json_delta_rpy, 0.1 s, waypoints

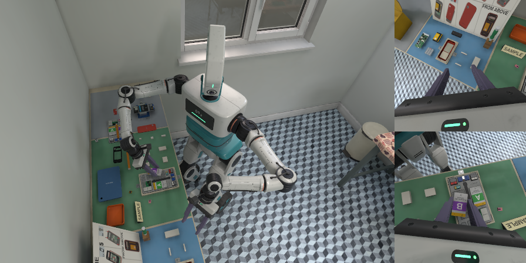R 429 -47 880, -28 37 -88, 79 61 0, 43. L 528 336 982, 50 3 -87, 7 -100 0, 70. Base. Camera 824 588 2122, -48 -42 -77, -70 71 5

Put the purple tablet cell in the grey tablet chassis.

{"right": {"position": {"x": -1.5, "y": 9.9, "z": -7.6}, "rotation": {"roll": -0.3, "pitch": -0.4, "yaw": 21.1}, "grip": 0.32}, "left": {"position": {"x": -0.1, "y": -0.6, "z": 0.4}}, "base": {"forward": 0.1, "left": 0.0, "turn_left": 0.0}}
